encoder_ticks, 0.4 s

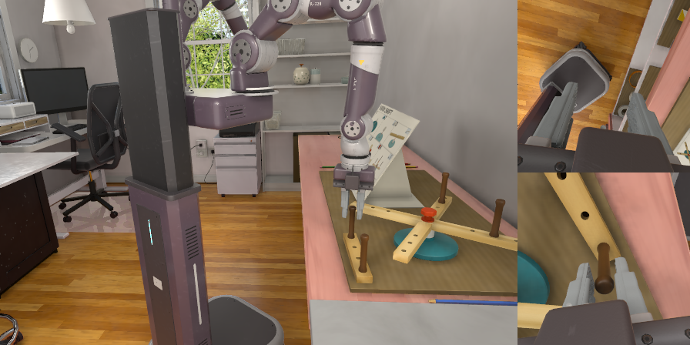R joints 82 47 36 102 -2 -5 80, 102 -476 98, 0 0 -100, -35 94 0, 26. L joints 0 21 24 99 0 36 40, 442 189 313, 0 0 -100, 64 -76 0, 56. Torso joints 829. Base. Camera -657 -856 472, 70 65 -30, 67 -74 -4
2980,2584,2456,3207,2022,1992,2957,26,2051,2291,2322,3175,2052,2452,2498,56,829,0,0,2048

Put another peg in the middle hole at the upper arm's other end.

2983,2578,2455,3211,2003,1997,2974,11,2051,2291,2322,3175,2052,2452,2498,56,829,0,0,2048
